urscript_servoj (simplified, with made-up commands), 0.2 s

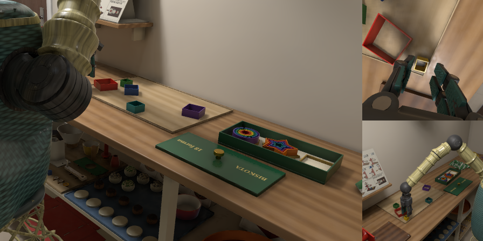R joints 139 -15 37 93 -18 -47 148, 671 213 83, 0 1 -100, -99 15 0, 44. Torso joints 565. Base. Camera -546 -835 533, 84 40 -37, 46 -88 9
servoj([2.4311, -0.2531, 0.6396, 1.6212, -0.3214, -0.8268, 2.5878])
rq_move(155)
set_torso([0.565])
set_base([0.000, 0.000, 0.0000])

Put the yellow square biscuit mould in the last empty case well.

servoj([2.3879, -0.2751, 0.6151, 1.6175, -0.3298, -0.7825, 2.5896])
rq_move(156)
set_torso([0.566])
